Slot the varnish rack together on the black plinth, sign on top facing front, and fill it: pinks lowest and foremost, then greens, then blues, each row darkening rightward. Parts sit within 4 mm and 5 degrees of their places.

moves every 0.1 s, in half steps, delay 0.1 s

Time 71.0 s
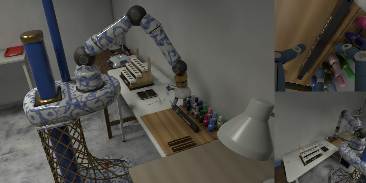C527 R549674531511599504594488532072t500456647i538522647m462522646e495549549

hold
R500520502t500506500i495497500m505497500
R498538502t500511500i490494500m510494500
R498542502502502500500t500512500i490494500m510494500
R498534502t500513500i489494500m510494500
R500520500t500513500i489494500m510494500
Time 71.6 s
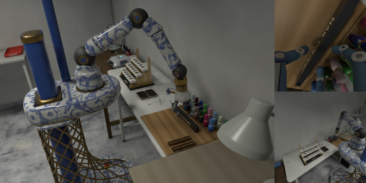C527 R549681531511599505594488531051t500467647i529517647m471517647e498555548

Rt500513500i489494500m510494500
Rt500512500i489493500m511494500
Rt500506500i495497500m506496500
R500496500t500500499i499499499m505497499
R500482502t500508496i491494495m508494496
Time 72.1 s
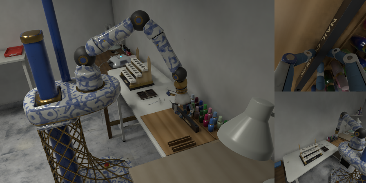C527 R549683531511599505594488531026t500480648i518511648m482511648e498555547

R498464506t500521490i478486486m521487487
R486452529t500530483i468480476m531481476
R472450554498500502500t500532481i471480476m529480476
R462450575t500530482i482480484m518481484e461452565
R459452585498500504500t500528484i481482483m519483483
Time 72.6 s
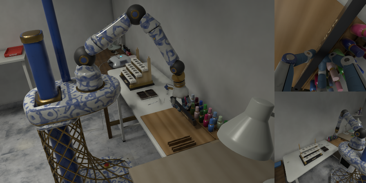C527 R545672539511599504594488531011t500482647i505510642m494509642e491544556

R457452589t500526485i483483485m517484485
R457454591500500504500t500525486i484484486m516485486
R457454591500498506500t500524488i485485488m515486488
R457454589t500523488i486485489m514486489
R457454589498500504500i487485489
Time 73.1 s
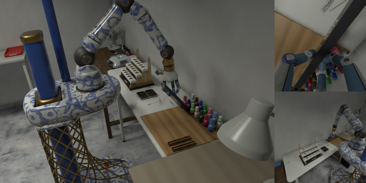C527 R533660563508600503594492532011t500482647i505510642m494510642e477533572

R455454589t500522488i487486489m513487489
R457454591500500504500t500521489i488486490m512487490
R457454589500500506500t500520490i489487491m511488491
R457454589e439482535
R457454589500500504500i490487491
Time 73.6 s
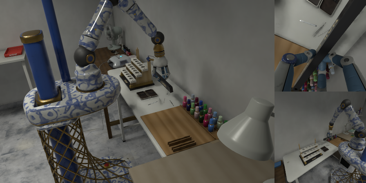C527 R521648587505600502595495532011t500481647i505510643m494510643e460526583

R457454589500500504500
R457452589498500504500m510488492
R457454589
R459456591500500504500
R461460593t500519491i490488492m510489492
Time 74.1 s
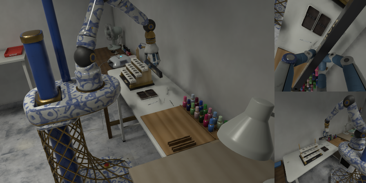C527 R510635610503600500595497532011t500481647i505510643m493510643e447523588

R463464595500500504500
R466468600
R470472602500500502500i491488492e483522539
R474478602500500502500m509489493e488528545
R476484604t500518491e496534548
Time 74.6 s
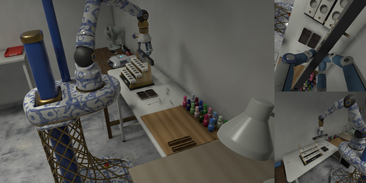C527 R500626637500600499595500532011t500481647i505510643m493509643e441528596

R482490607502498502500e504540550
R486496607502500502500e508550555
R488500607500500502500i492489493m509490493
R490500604
R493502592502500502500
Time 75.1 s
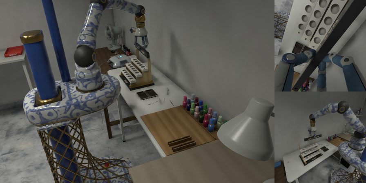C527 R495625666499600498595502532012t500481647i505510643m493509643e444542611

R498504576
R510512549
R518518525
R515514509
hold
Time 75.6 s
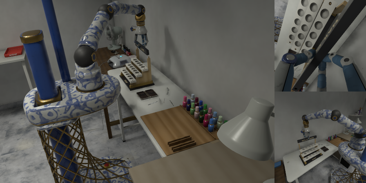C527 R497628680498600498595503532012t500481647i505510643m493509643e450554617

hold
hold
R500502500500498502500
R500506502498496504500
R502508502496496506500
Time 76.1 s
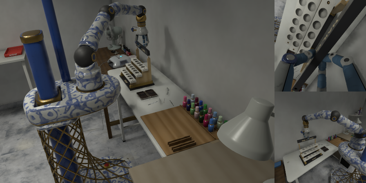C527 R497628680497600498594504533012t500481647i505510643m493509643e451556618

R502508500496496506500
R500508500
R500510500
R500512500
R500512498
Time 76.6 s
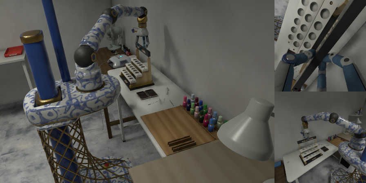C527 R497631681494600496593507535012t500481647i505510643m493509643e453559619

R500512498
R500510500
R500508500
R500506500
R500504500
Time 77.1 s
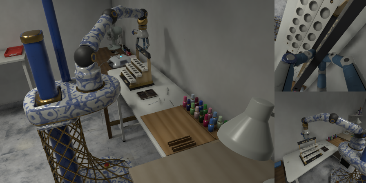C527 R497634681494600496593507535012t500481647i505510643m493509643e453560619

Rt500518492i491489493
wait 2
Rt500509496i495494496m505495496
Rt500500499i499500500m501500500
Rt500499500i501500500m499500500
Rt500499500i501501500m499501500
Rt500498500i502501500m498501500
Rt500498500i503501500m498501500
Rt500492499i513504502m490503502
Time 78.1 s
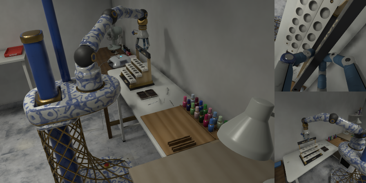C527 R497634681494600496593507535018t500478647i507512643m491511643e453560619

Rt500492499i516504502m487503502
Rt500494500i514503503m487503503
Rt500498500m491502502
Ri504500501m495501501
hold
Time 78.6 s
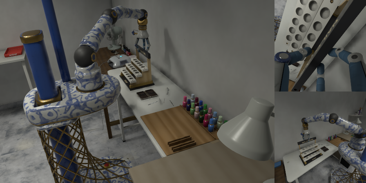C527 R497634681494600496593507535041t500470647i523515646m476515646e453560619

R500490500
R500470500i501500500
R503446492500498500500
R508424481500496500500
R519434457500492498500
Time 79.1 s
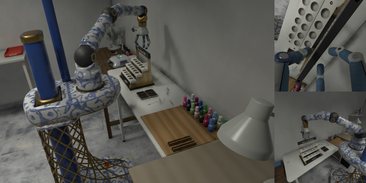C527 R498624679494600496593507536042t500471647i525515646m475515646e453555617

R534468426500486496500
R541500405498482494500e481434460
R544518397498480494500e485442461
R546524397498480494500e495452461
R548526397499480492500e501460460
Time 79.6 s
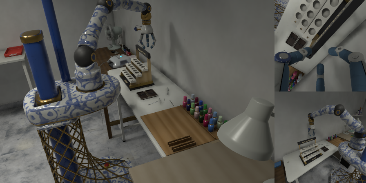C527 R509623655499600496586503551042t500471647i525515646m475515646e450539606

R546526397499480492500e505466460
R544524397498480494500e511470461
R546524397498480494500e515474463
R546524397500480494500e517478463
R546526399500480494500
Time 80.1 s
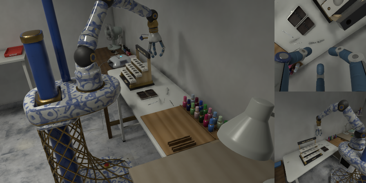C527 R522630628506600497575497566042t500471647i525515646m475515646e454531596

R544526397498480494500
R546524397499480492500
R546524397499480492500
R546524399500480494500
R544526397500482494500
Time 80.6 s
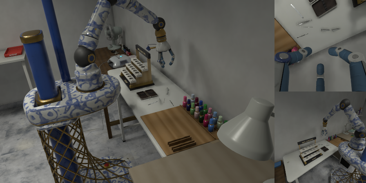C527 R534637601512599499561493579042t500471647i525515646m475515646e462529584

R544526397498482494500
R544526397499480492500
R546526397501480492500
R546526397500480494500
R546524397498480494500e542516445
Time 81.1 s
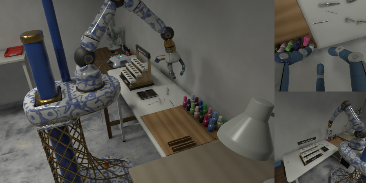C527 R547645573518598502545490589042t500471647i525515646m475515646e474530570

R546524397499480492500e541518441
R544524397501480492500e541520433
R546524397500480494500
R544526399500480494500
R544528399501480492500
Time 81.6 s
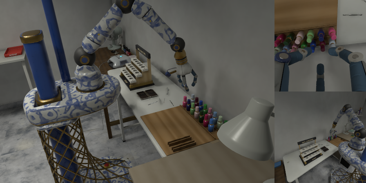C527 R559652546522597506527488595042t500471647i525515646m475515646e485537551

R537538413501484492500
R527554438500488496500
R517558465
R507550487498498498500
R500534498
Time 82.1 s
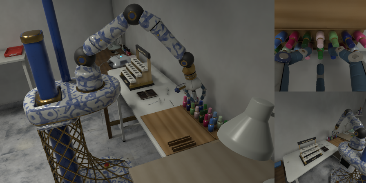C527 R566664532525596509518487598042t500471647i525515646m475515646e493547538

hold
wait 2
R500500500
hold
R500500500
hold
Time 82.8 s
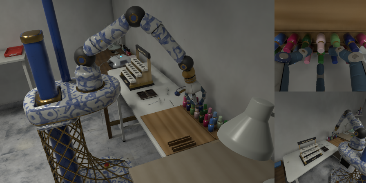C527 R566667532525596508518487598042t500471647i525515646m475515646e494548538

hold
R498518504t500505500i497498500m504497500
R498536504
R500540502t500505500i497498500
R500530502t500505500i497498500m504498500
R500516502t500505500i497498500m504498500
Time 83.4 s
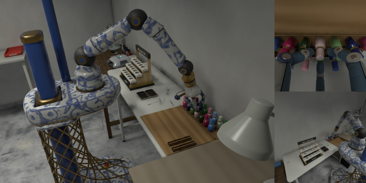C527 R565674532525596508518487598032t500476647i522513646m479512646e496553537

Rt500505500i497498500m504498500
R500500500t500505500i496498500m504498500
Rt500505500i496498500m504498500
R498498500t500505500i496498500m504498500
R498482500t500505500i496498500m504497500
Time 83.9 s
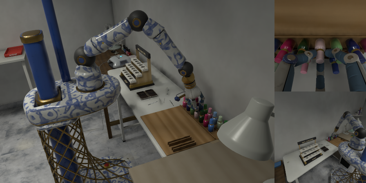C527 R565674532525596508518487598020t500484647i517510646m485509647e496553537

R500460500t500500499i496498501m500499500
R500432502t500501500i500499500m501499500
R496412506t500506497i494496496m507496496
R484404521t500511495i488493493m513493493e458438531
R471412540t500514493i484491490m517491490e453438540
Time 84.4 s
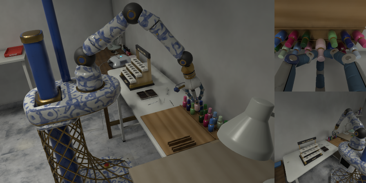C527 R564656534526596508518487598014t500487646i515508646m487507646e489541541

R455438565500500502500m515491491
R444468580500500504500
R437490587i485492492
R433504591500500504500
R431508591
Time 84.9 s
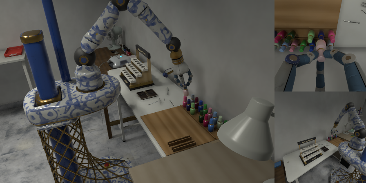C527 R549648555524597508518488598013t500487646i514508646m488507646e477529553

R431508589500498504500
R429506587
R427506585500500504500
R423506582
R421506582498500504500
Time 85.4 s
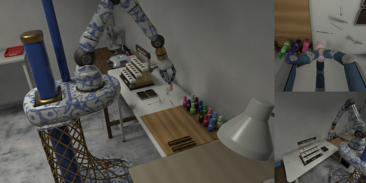C527 R529650578522597507518489598013t500488646i514508646m488507646e467524566

R422506580
R422506578e452492550
R418506576500500504500e450494548
R416506576e448496546
R414506574e446496544
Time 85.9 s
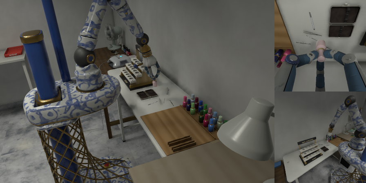C527 R507652598520598506519491598013t500488646i514508646m488507646e453522579

R414506572e443498542
R414506574500498504500e441502540
R416504578e441506540
R421504582e439508541
R427504587
